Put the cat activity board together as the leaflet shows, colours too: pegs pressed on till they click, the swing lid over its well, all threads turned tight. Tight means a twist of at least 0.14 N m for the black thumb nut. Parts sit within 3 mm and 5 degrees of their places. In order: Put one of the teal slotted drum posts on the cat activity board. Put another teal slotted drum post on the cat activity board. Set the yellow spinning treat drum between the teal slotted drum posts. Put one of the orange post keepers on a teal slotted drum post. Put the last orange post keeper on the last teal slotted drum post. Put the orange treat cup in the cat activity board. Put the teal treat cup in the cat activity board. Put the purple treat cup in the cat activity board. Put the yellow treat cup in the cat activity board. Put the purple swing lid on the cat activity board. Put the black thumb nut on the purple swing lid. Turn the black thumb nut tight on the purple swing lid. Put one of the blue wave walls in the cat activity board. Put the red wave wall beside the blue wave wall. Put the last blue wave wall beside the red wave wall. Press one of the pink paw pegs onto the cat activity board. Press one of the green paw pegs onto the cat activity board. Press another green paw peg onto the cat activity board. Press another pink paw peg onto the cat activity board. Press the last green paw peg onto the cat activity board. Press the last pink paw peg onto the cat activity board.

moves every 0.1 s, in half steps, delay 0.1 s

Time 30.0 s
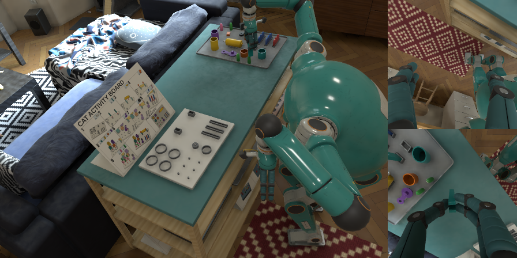C546 R538740604500600500531500405006t500488645i512511646m488511646e603708630 L530730404500600500514500599126t500575645i512426647m488426647e575707356

R514500511 B506506500
R512500507 B506505500
R512500507 B506505500
R511500508 B505504500
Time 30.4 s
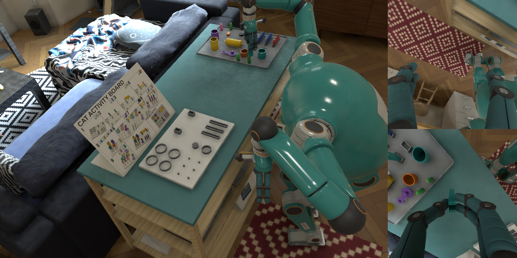C546 R539740604500600500531500405006t500488645i512511646m488511646e603710628 L527730402500600500514500599126t500575645i512426647m488426647e572707354

R510500506 B504504500
R509500505 B504503500
R506500504 B503503500
R504500503 B502502500
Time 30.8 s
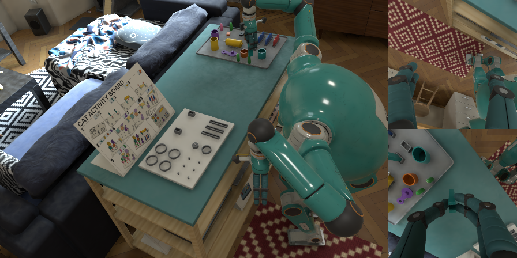C546 R539740604500600500531500405006t500488645i512511646m488511646e603711626 L525730401500600500514500599126t500575645i512426647m488426647e569707352

R504500503 B502501500
hold
R501500502
hold
